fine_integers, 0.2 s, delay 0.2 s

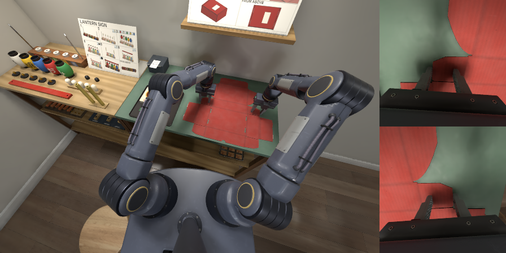R 558 -356 14, 1 4 -100, -20 -98 -5, 44. L 620 -41 14, -1 -5 -100, -19 -98 5, 44. Base. Head 5 60. Camera 40 5 672, 50 4 -87, 9 -100 0
55754,-35627,1394,-30805,3106,-127,4431,62004,-4135,1377,30780,-2991,-50,4445,0,0,0,858,10457

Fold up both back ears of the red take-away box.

55886,-34835,3809,-29999,3049,-198,4406,61816,-5085,3860,30064,-2911,-135,4394,8,-3,-2,848,10449
